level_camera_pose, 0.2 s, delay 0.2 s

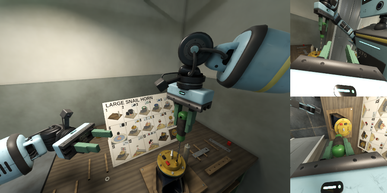R 115 190 269, -1 100 1, -54 -1 84, 31. L -124 221 236, 93 -20 -30, -30 0 -95, 46. Base. Camera 469, 0 34 94, 100 0 0
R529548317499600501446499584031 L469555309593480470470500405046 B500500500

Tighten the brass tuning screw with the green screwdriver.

R529549317500600501539500592000
